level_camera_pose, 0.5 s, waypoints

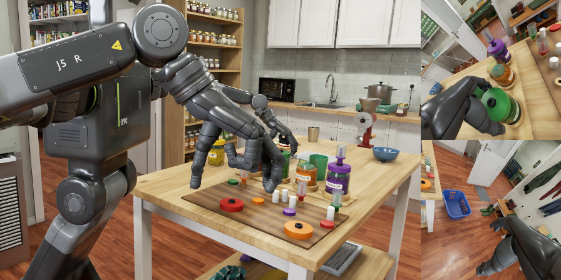R 37 164 473, 0 100 0, 100 0 1, 91, tips 15 -6 124, 24 100 125, 6 100 125, -10 41 66, -21 39 60. L 301 346 1388, 0 100 0, -95 0 31, 87, tips 15 4 124, 23 -98 125, 6 -98 125, -10 -40 65, -21 -39 59. Base. Camera 480, 1 21 98, 100 -3 0
R509541368500600500600500501091t500500500i500500500m500500500r500500500l500500500 L575586597500600500405500531087t500500500i500500500m500500500r500500500l500500500 B500500500

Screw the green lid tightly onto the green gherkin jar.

L575586597500600500407500464087t500501500m500499500r500500501l500500501
